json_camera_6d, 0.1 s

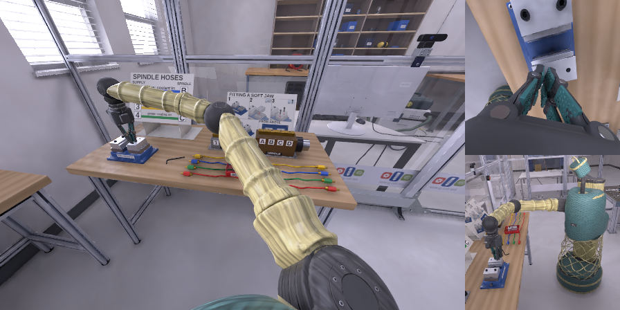R -501 -83 764, 0 83 56, 65 -43 63, 6. Base. Head -42 34. Camera 480, 0 -83 -56
{"arm": {"position": [-0.501, -0.083, 0.764], "rotation": [-0.760, -0.363, 0.539, 0.650, -0.427, 0.629], "gripper": 0.006}, "base": [0.000, 0.000, 0.000], "head": [-0.734, 0.593]}

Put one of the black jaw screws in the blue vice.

{"arm": {"position": [-0.501, -0.078, 0.767], "rotation": [-0.760, -0.363, 0.539, 0.650, -0.427, 0.629], "gripper": 0.000}, "base": [0.000, 0.000, 0.000], "head": [-0.733, 0.593]}
